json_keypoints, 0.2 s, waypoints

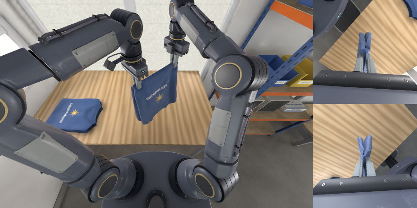R 544 -88 412, 0 0 -100, -75 -66 0, 8. L 393 83 410, 0 0 -100, 75 66 0, 8. Base. Head 0 54. Camera 46 0 754, 58 0 -81, 0 -100 0
{"right": {"points": [544.1, -87.7, 531.7, 554.2, -78.9, 411.7, 533.4, -97.3, 411.8]}, "left": {"points": [392.5, 82.6, 530.5, 403.3, 92.3, 410.6, 382.3, 73.8, 410.4]}, "base": [0.0, 0.0, 0.000], "head": [0.000, 0.950]}

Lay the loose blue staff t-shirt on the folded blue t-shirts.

{"right": {"points": [548.5, -85.4, 532.1, 557.4, -77.0, 412.0, 538.9, -94.8, 412.1]}, "left": {"points": [389.9, 78.7, 530.9, 399.1, 88.0, 410.9, 381.0, 70.5, 410.9]}, "base": [0.1, 0.0, 0.000], "head": [-0.001, 0.949]}
